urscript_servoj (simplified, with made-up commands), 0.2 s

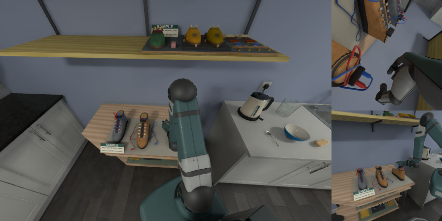R joints 14 40 146 -84 -80, 512 -147 239, 59 -76 -26, 79 61 2, 18, tips 17 24 106, 17 70 108, 6 43 74. Torso joints 743. Base. Head -25 44. Camera 14 138 900, 66 -31 -69, -43 -90 0
servoj([0.2500, 0.6954, 2.5411, -1.4687, -1.3930])
rq_move(208)
set_thumb([0.017, 0.024, 0.106])
set_index([0.017, 0.070, 0.108])
set_middle([0.006, 0.043, 0.074])
set_torso([0.743])
set_base([0.000, 0.000, 0.0000])
set_head([-0.4435, 0.7595])

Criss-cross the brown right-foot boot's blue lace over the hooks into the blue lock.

servoj([0.2485, 0.6860, 2.5476, -1.4658, -1.3928])
rq_move(207)
set_thumb([0.017, 0.024, 0.107])
set_middle([0.006, 0.044, 0.074])
set_head([-0.4420, 0.7598])
